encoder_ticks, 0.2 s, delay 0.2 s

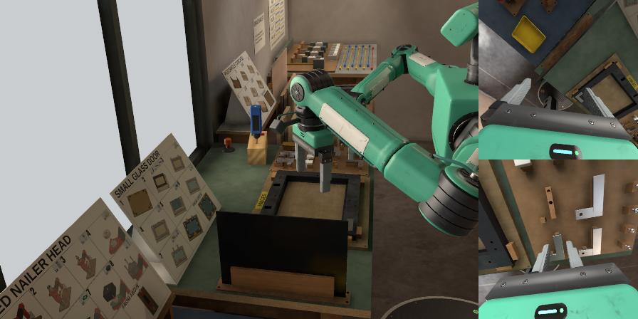R joints 100 72 -114 133 -97 78 61, 402 -317 45, 0 0 -100, 1 -100 0, 34. L joints 118 74 -91 111 -72 111 -106, 462 420 308, -1 0 -100, 56 -83 0, 110. Torso joints 570. Base. Camera 342 1461 821, 25 -88 -41, -97 -25 -6
3190,2867,754,3566,939,2935,2744,34,3388,2886,1016,3309,1225,3314,845,110,570,0,0,2048

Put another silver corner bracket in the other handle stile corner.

3177,2859,726,3560,911,2907,2750,34,3387,2887,1015,3310,1224,3313,845,110,571,0,0,2048
